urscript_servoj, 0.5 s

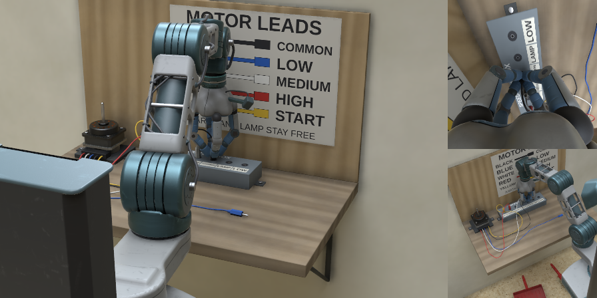R joints -7 -5 33 75 0 73 -111, 672 111 67, 0 0 -100, -54 84 0, 6, tips 0 -12 157, 11 0 156, 0 13 157, -14 0 157. Torso joints 518. Camera -833 -554 719, 86 36 -37, 39 -92 0
servoj([-0.1151, -0.0853, 0.5745, 1.3025, -0.0036, 1.2675, -1.9386])
rq_move(245)
set_thumb([0.000, -0.012, 0.157])
set_index([0.011, 0.000, 0.156])
set_middle([0.000, 0.013, 0.157])
set_ring([-0.014, 0.000, 0.157])
set_torso([0.518])

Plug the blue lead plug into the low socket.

servoj([-0.1158, -0.1316, 0.4963, 1.2859, 0.1981, 1.3508, -2.0970])
rq_move(201)
set_thumb([0.000, -0.026, 0.158])
set_index([0.026, 0.000, 0.158])
set_middle([0.000, 0.026, 0.158])
set_ring([-0.026, 0.000, 0.157])
